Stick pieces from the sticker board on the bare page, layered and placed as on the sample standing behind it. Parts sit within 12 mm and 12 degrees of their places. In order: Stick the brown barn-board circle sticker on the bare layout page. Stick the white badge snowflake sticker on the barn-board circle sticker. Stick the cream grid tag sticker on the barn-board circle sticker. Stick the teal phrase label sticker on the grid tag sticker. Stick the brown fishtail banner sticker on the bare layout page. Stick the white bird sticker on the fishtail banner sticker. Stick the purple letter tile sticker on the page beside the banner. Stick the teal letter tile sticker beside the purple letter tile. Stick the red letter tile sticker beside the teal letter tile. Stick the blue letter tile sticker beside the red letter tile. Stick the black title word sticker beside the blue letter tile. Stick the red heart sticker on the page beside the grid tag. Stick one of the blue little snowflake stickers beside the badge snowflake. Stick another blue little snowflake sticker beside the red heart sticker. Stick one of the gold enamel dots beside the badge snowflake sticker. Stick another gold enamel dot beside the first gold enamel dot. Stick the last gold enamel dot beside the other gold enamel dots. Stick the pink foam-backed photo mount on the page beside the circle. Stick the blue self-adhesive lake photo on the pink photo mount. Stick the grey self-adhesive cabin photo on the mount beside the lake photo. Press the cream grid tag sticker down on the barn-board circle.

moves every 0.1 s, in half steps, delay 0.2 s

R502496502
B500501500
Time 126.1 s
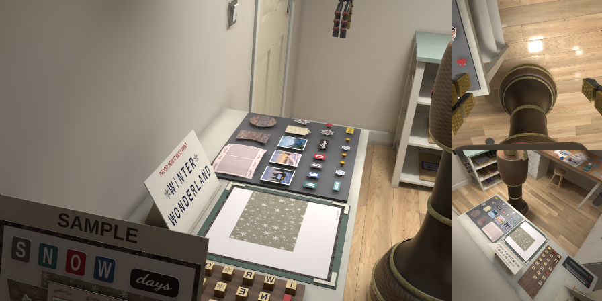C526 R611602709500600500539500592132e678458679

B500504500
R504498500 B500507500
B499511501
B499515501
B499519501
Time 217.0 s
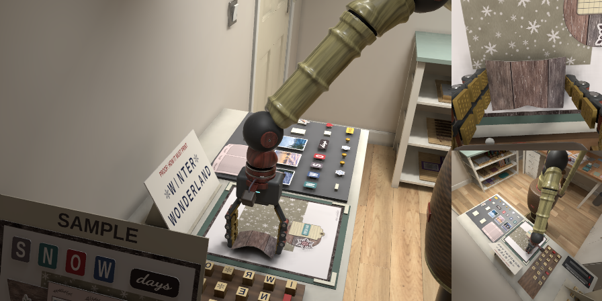C526 R526670487500600501595500470096e601528506

hold
hold
hold
R504488500
R504480500500500500486
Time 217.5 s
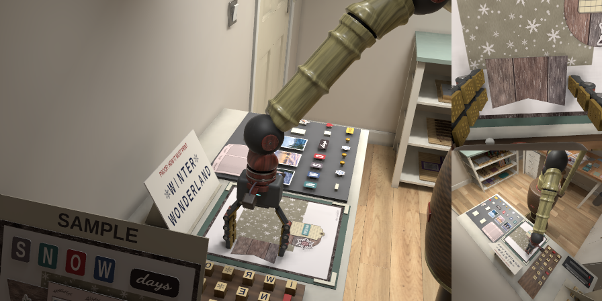C526 R526671487500600500595500470106e600529506

R508480500
R514488499500500500472
R520492497
R518492495500500498500
R512498497
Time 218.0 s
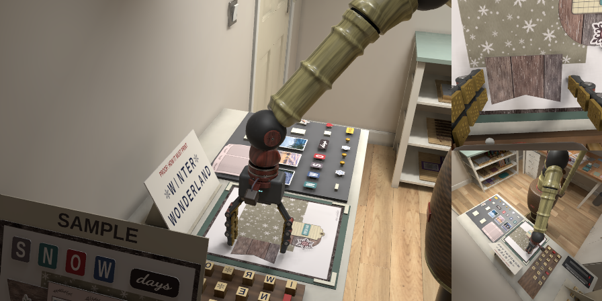C526 R528668487500600500595500470101e602526506

R504506502
R502508502
R500504502
hold
R504502500
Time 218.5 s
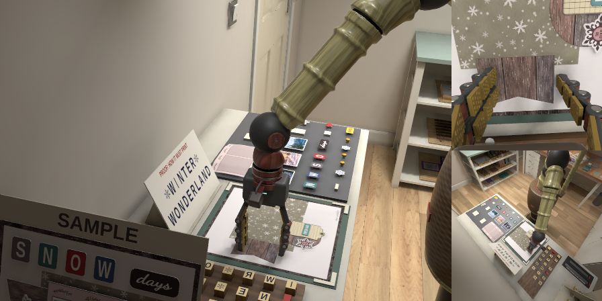C526 R530669486501600500595499470077e602526505

hold
hold
R504482508
R507460520498500498491
R513434541498500500500
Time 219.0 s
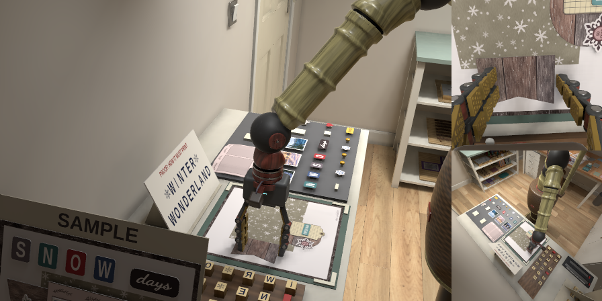C526 R530669486500600500595500470078e603526506

R520426563
R525440587
R529466604
R531488612
R531496612
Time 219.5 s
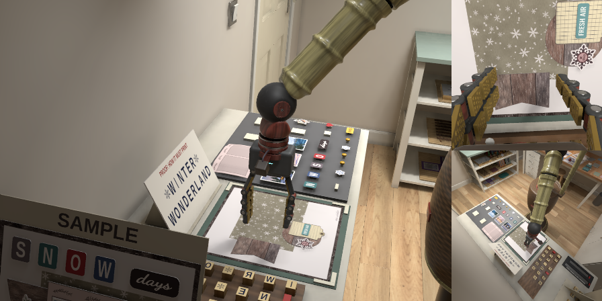C526 R534655502500600499595500470072e611514517

R531498612
R531496612
R531496612
R533498612
R531498612
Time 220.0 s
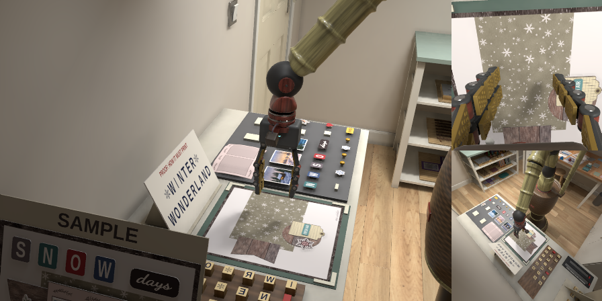C526 R541654531501600499595499470069e615510531

R533498612
R531496612
R531496612
R531496614
R531496614
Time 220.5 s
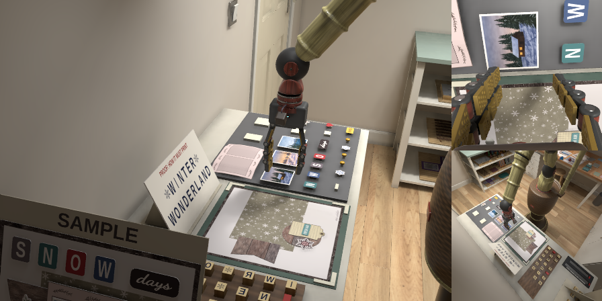C526 R549655561500600499595499470069e619509546

R529496612
R529496612
R531498612
R531498612
R531498612
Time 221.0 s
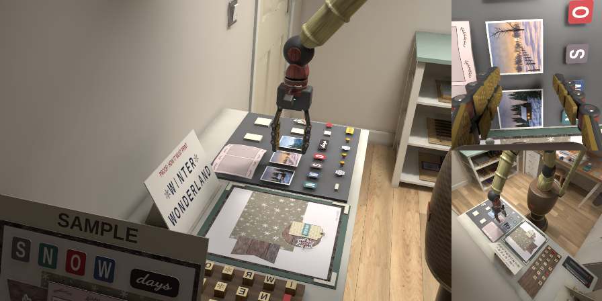C526 R556654591500600499595499470069e622510561

R529496612
R531498610
R529496610
R531498610
R529498610
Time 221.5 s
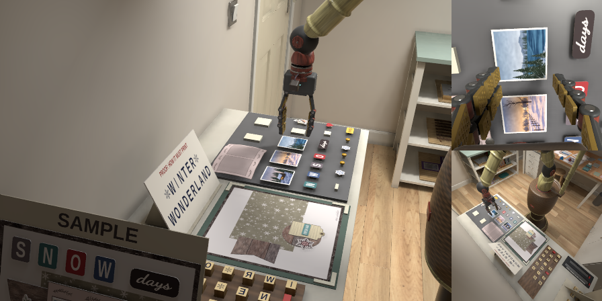C526 R564654620501600499595499470069e626515576

R529502610
R529506608502500502500
R529510606
R528512598
R523512579
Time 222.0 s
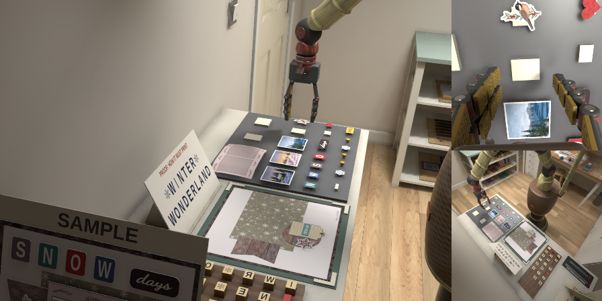C526 R571656650500600499595500470069e629523592

R515508553
R508502526
hold
hold
hold
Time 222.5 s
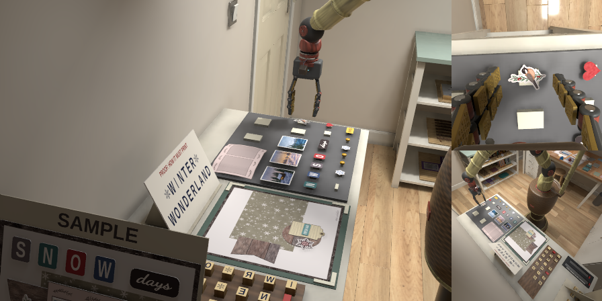C526 R575659666500600500595500470069e630529599

hold
hold
R502512498500502500500
R500528498
R500536498
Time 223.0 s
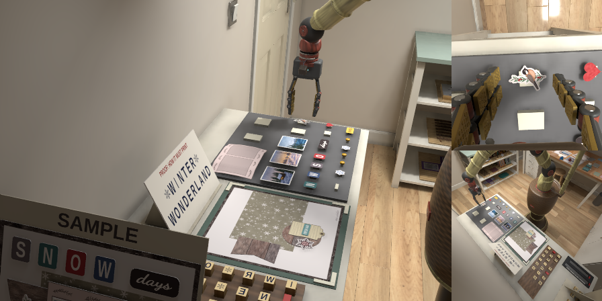C526 R575660666500600500595500470069e630530599

R500528498
R502514498
hold
hold
R502494498500502500485
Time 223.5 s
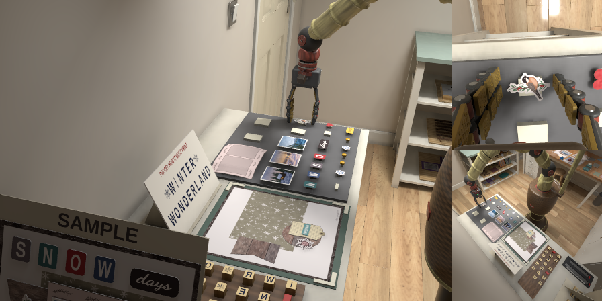C526 R575667666500600500595500469069e628534601

hold
hold
hold
hold
R500496498
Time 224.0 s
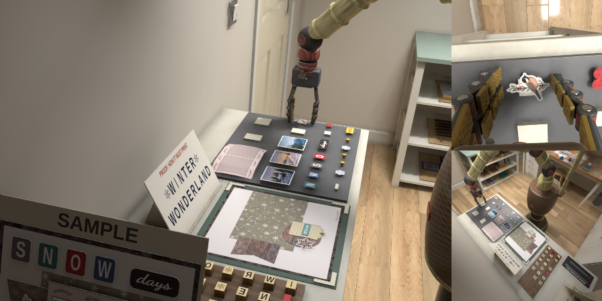C526 R575666666500600500595500469059e628534601

R498494498
R500484498
R502470498
R502458498
R502456498
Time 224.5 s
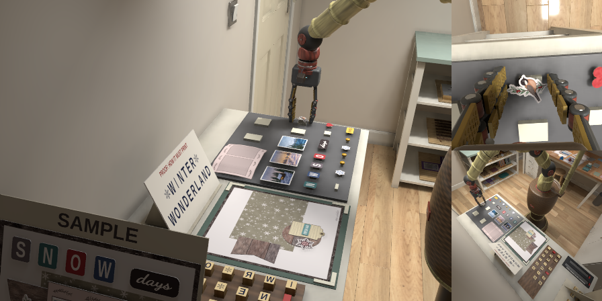C526 R575664666500600500595500469054e629532600

R502468498
hold
hold
hold
R497494484
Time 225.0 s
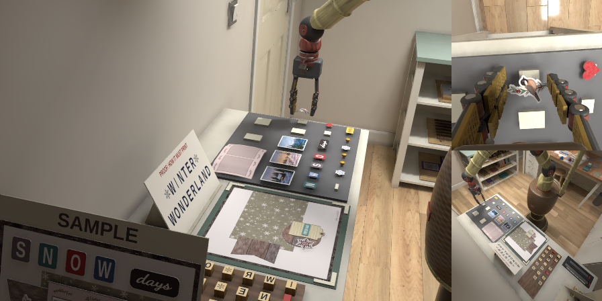C526 R575658666500600500595500469054e630529599

R492492466
R486488443
R481486425
R476486407
R473488395500498500500
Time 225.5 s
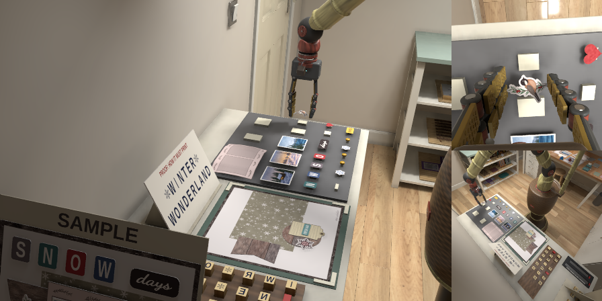C526 R572657656500600500595500468054e629524593

R471488392
R473492391
R471494394
R471498394
R471498394
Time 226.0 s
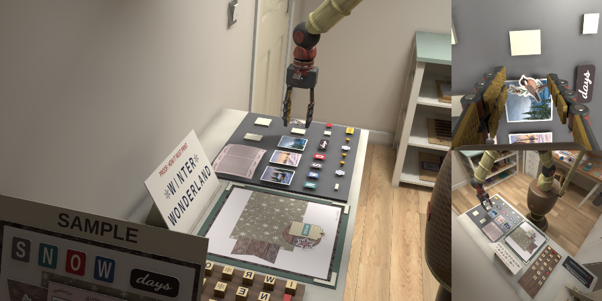C526 R565656631500600501595500469054e626517581

R471498392
R471498392
R473498391
R473498393
R471498396
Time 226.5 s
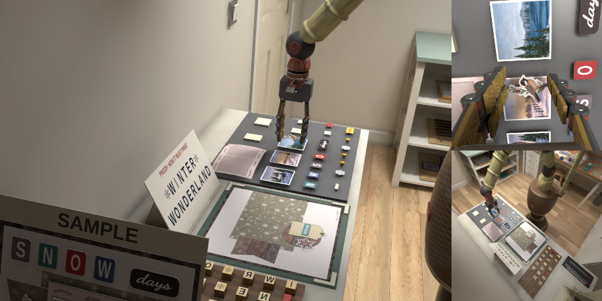C526 R557656600500600501595500469054e622512564

R471500394
R471500394
R471498396
R471498396
R473498395
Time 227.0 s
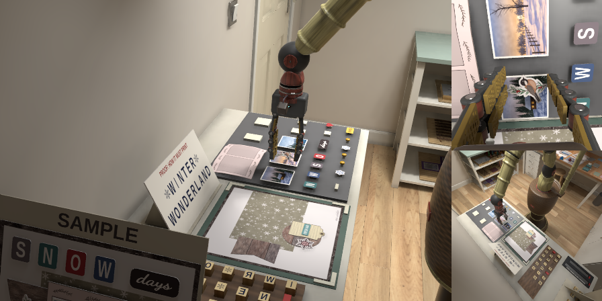C526 R549657572500600501595500469054e617511550

R471498396
R471498396
R471498396
R472498398500498500500
R472500398
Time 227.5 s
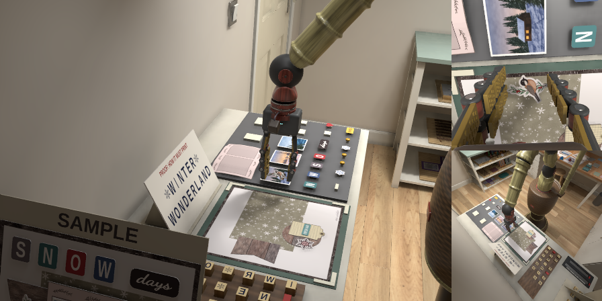C526 R541657544500600501595500469054e613512536

R473500395
R471498396
R472498398
R472498398
R474504397
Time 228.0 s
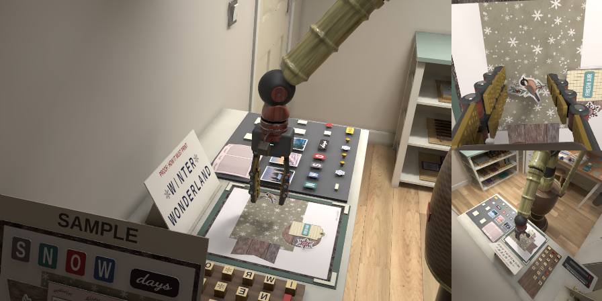C526 R533658516501600501595500470054e609515521

R474512399
R477528415
R482542435
R492542460
R497530480498500502509
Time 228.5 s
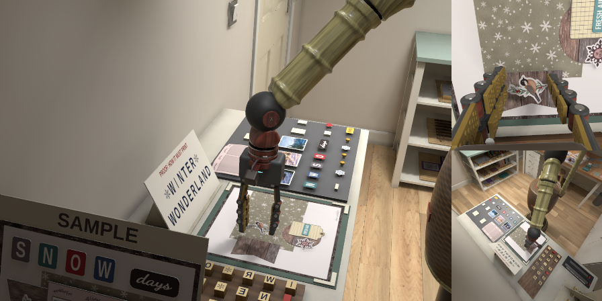C526 R527664492501600501595499470054e603524509

R500514494
hold
hold
hold
hold
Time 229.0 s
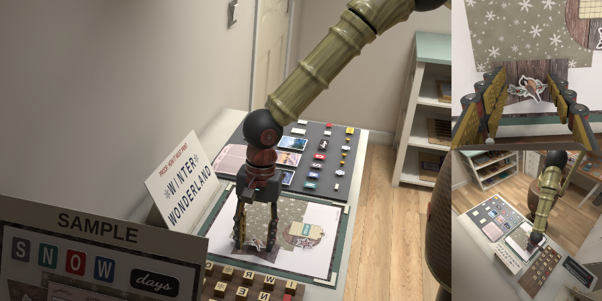C526 R526668489500600500595500470055e601527507

hold
hold
Re490502499
R502488502
R504482502500500500486
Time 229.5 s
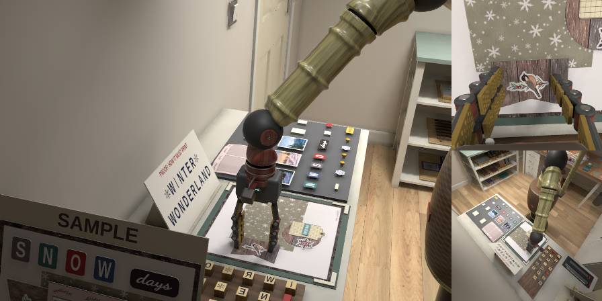C526 R526668489500600500595500470063e601527507

R508482500
R516490497498500498472
R518496495
R516498497500500498500
R512502497
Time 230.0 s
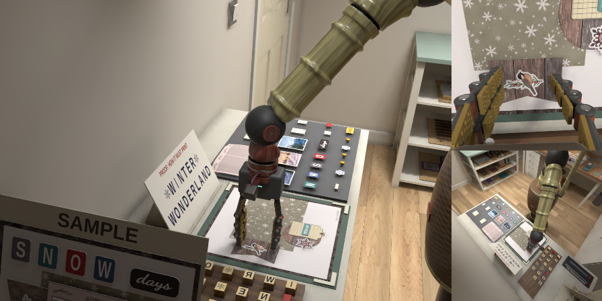C526 R528666488501600500595499470062e602525507

R506506500
R504508502
R502506502
hold
hold
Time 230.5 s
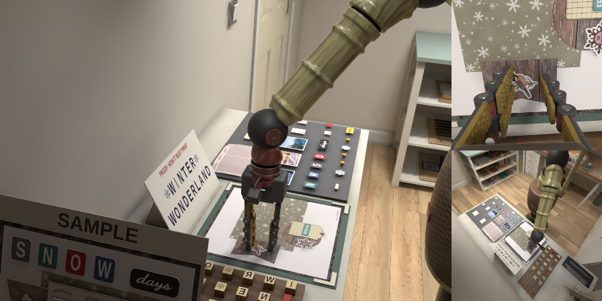C526 R529668488501600500595499470035e602526507

R504484506
R509462513500500498510
R516438533
R529430554
R541446578
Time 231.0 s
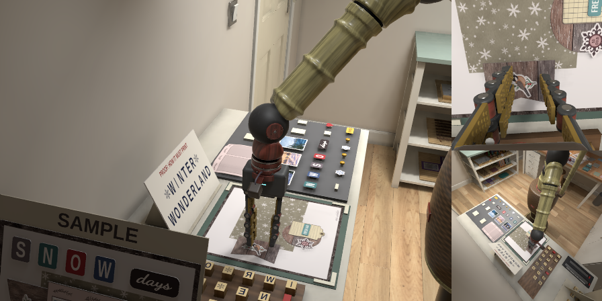C526 R530662491502600500595498470035e605521509

R548472593500500500500
R550490601
R550496601
R550496601
R552498601
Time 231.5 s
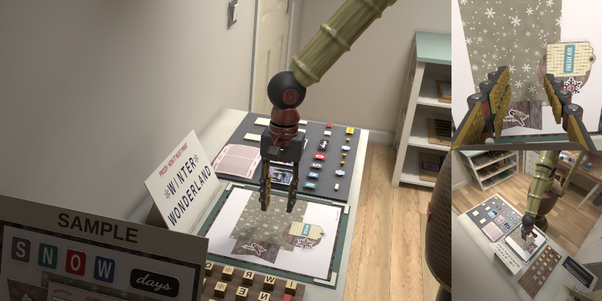C526 R542655514501600499595499470045e614510521

R550496601
R550496601
R550496601502500500500
R550496601502500502500
R552496601
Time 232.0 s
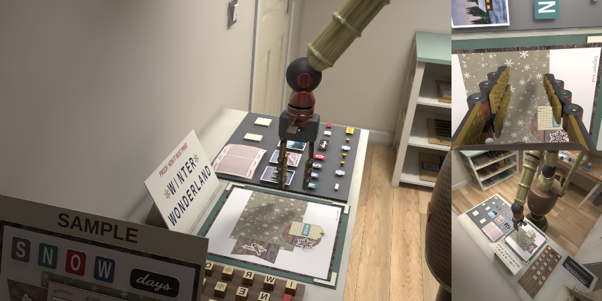C526 R554655541501600499595499470045e621505535

R552498601
R550498601
R548502601
R548508599
R546512591
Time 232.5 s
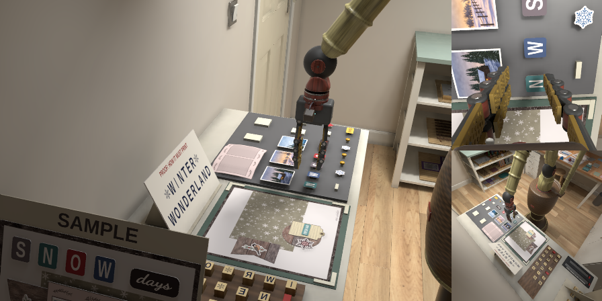C526 R566655565500600499595500470045e627503545

R537512572
R525512551
R514506525502500500500
R504500508
hold
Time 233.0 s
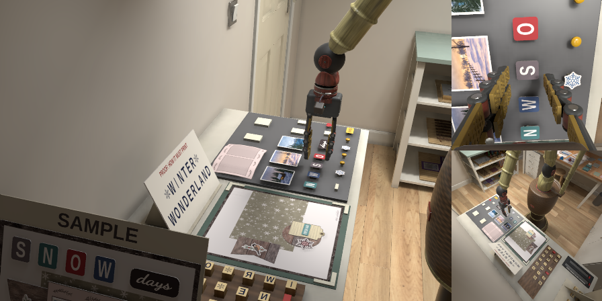C526 R575659584500600500595500470045e630505556

hold
hold
hold
R502498502
hold
R502498502
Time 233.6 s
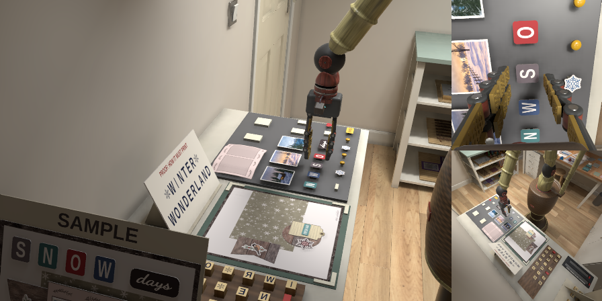C526 R575659584500600500595500470045e630505556

hold
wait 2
R502514500
R502530502
R502536502
R502528502
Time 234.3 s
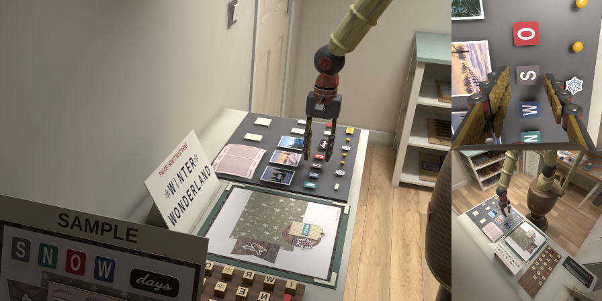C526 R575662585500600500595500470045e628507558

R504516500
hold
R502496498
R502496498500500500486
hold
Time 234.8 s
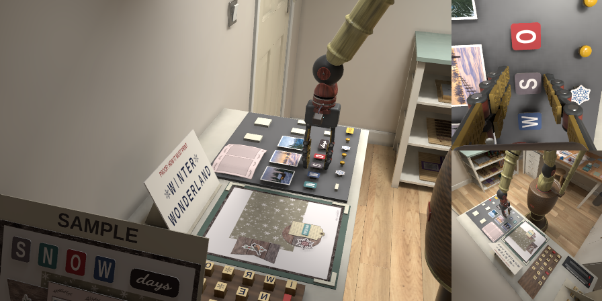C526 R575666585500600500595500470045e626509559

hold
hold
hold
hold
R500494502500500502495
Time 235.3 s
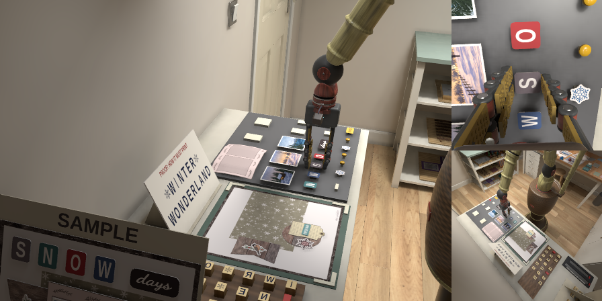C526 R576666585501600500595500470033e626509559

R502484500
R502472500
R502460500
R502458500
R502470500
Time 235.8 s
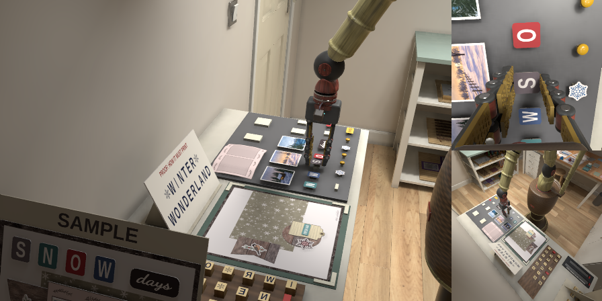C526 R575663585500600500595500470033e628508558

hold
hold
hold
R491494489
R480492473
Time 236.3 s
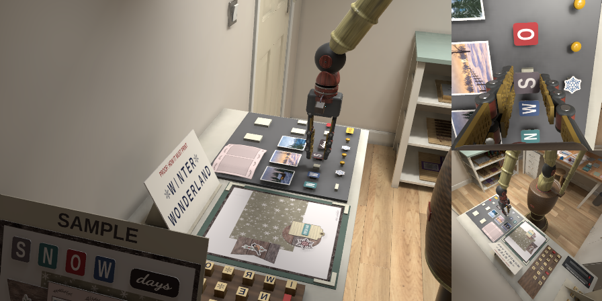C526 R575658585500600500595500470033e630504557

R465488452
R452486435
R439486422
R433490414
R430494410
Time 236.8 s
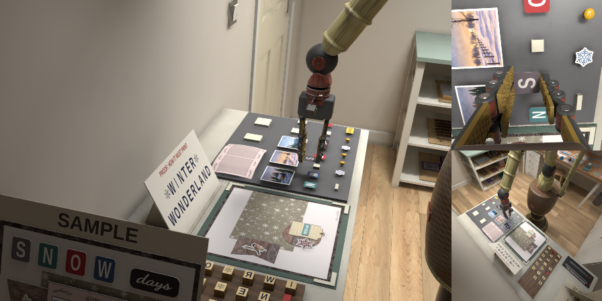C526 R565656571500600501595500470033e626505549

R430498410
R430500410
R430500412
R430500412
R430500412
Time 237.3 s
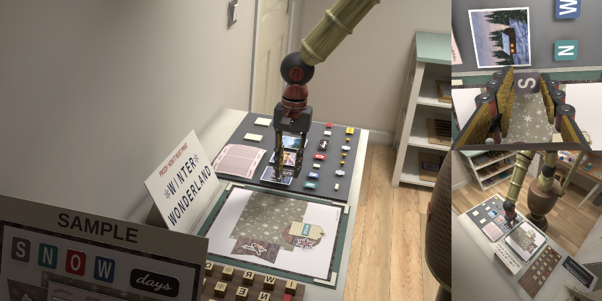C526 R546656547500600501595500470033e616509537

R430500412
R430498412
R432500412
R430498410
R430500410
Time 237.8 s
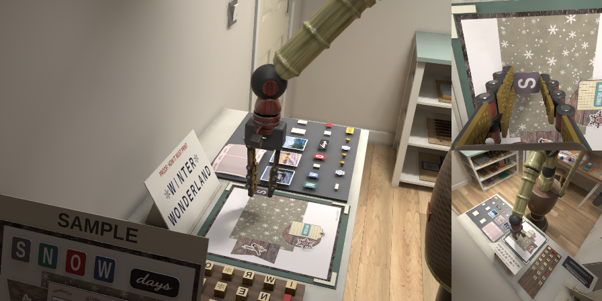C526 R527657524500600501595500470033e606517525

R430500412
R431502414
R433508416
R443526427
R458544444
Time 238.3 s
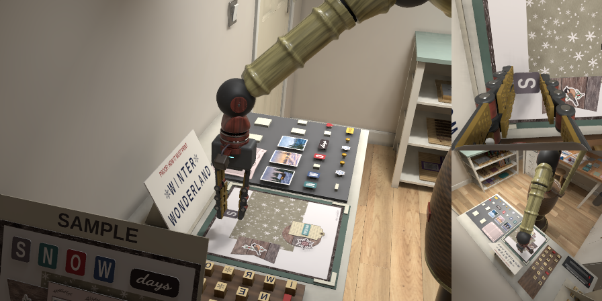C526 R508658500501600500595500470033e595530513

R476546467
R489534485498500502510
R500518498500500502506
hold
hold
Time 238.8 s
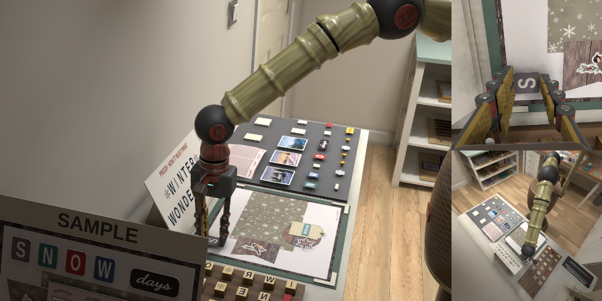C526 R502668491500600500595500470033e589542508

R502498502
hold
R500496502
R502490502
R504484502500500500487
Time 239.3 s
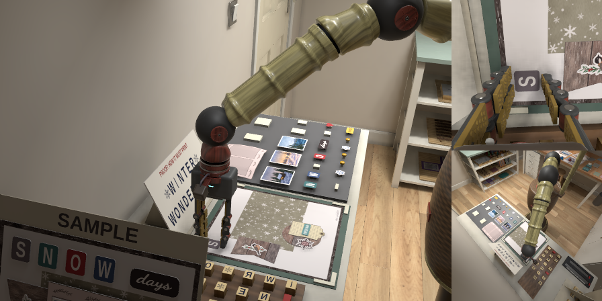C526 R502668491500600500595500470039e589542508

R510484499498500498500
R514492497498500498477
R518498497498500496500
R516500497
R510502499500500498500
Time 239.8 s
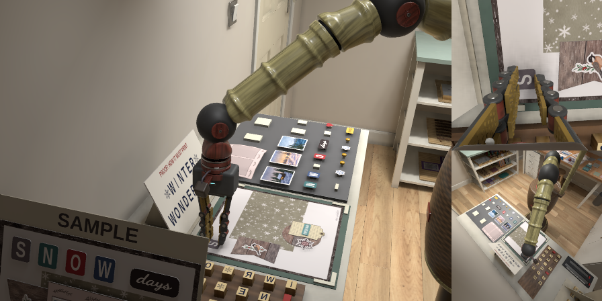C526 R504667490502600499595498470013e590541508

R506506500
R504508500
R502506502
hold
hold
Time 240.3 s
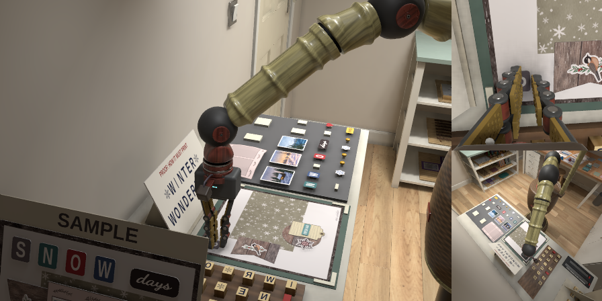C526 R505669490502600499595497470013e590541508

R506484504
R511464509500500498532
R521438523500500500500
R538428538
R556440557
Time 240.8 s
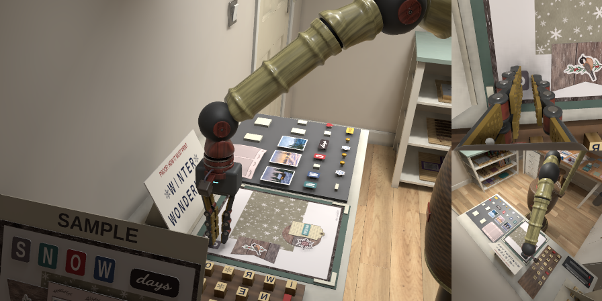C526 R506663492503600499595497470013e592536510

R571466572500500500500
R575488580
R575494580
R575496578
R577496577502500500500
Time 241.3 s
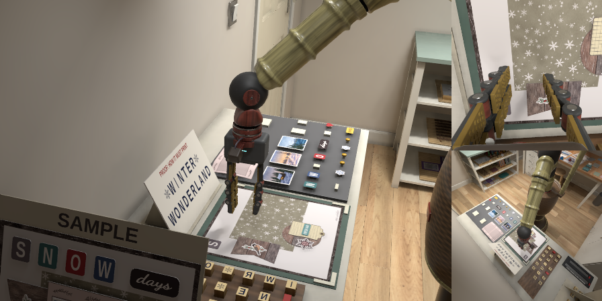C526 R523655510502600499595498470045e604519519

R579496579
R577496579
R575496580500500500500
R575498580
R577498577
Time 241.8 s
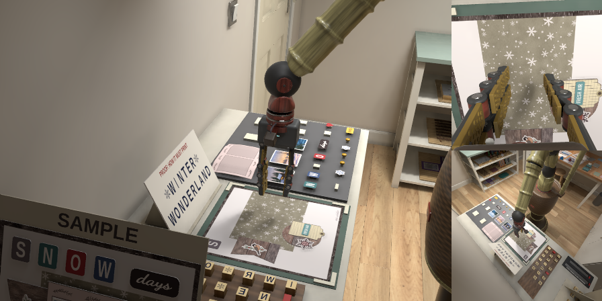C526 R543655531501600499595499470045e615510530

R577500577502500500500
R573506576
R568512570
R553514555
R536512538502502500500
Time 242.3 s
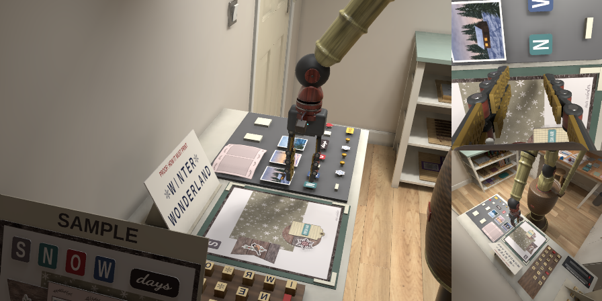C526 R561657551500600499595500470045e624504539

R519506519
hold
hold
hold
R502512502
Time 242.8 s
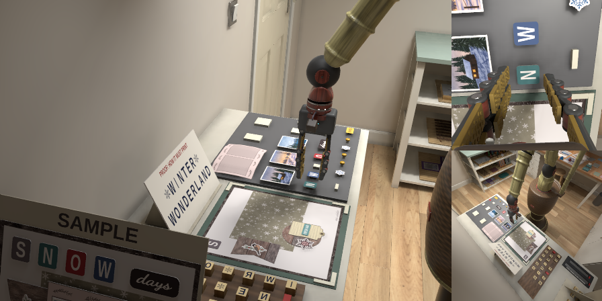C526 R566659556500600500595500469045e626504542

R504528502500498500500
R504536500
R504530500
R504516500500500502500
R504504502
